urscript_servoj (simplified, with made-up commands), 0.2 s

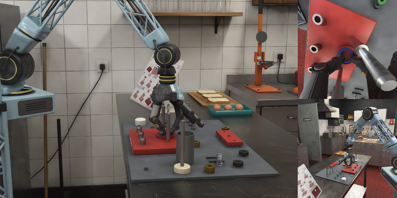R joints 45 33 -8 111 7 37 -40, 441 -485 66, 0 -1 -100, 95 -30 0, 11, tips 0 -17 176, 30 127 155, 0 17 178, -30 127 155. Torso joints 528. Base. Camera -505 -1506 465, 63 75 -20, 77 -64 0
servoj([0.7916, 0.5709, -0.1415, 1.9322, 0.1261, 0.6408, -0.7056])
rq_move(237)
set_thumb([0.000, -0.017, 0.176])
set_index([0.030, 0.127, 0.155])
set_middle([0.000, 0.017, 0.178])
set_ring([-0.030, 0.127, 0.155])
set_torso([0.528])
set_base([0.000, 0.000, 0.0000])

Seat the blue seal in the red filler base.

servoj([0.7918, 0.5797, -0.1407, 1.9326, 0.1267, 0.6342, -0.7054])
rq_move(233)
set_thumb([0.000, -0.017, 0.177])
set_middle([0.000, 0.020, 0.180])
set_base([0.000, 0.000, -0.0001])
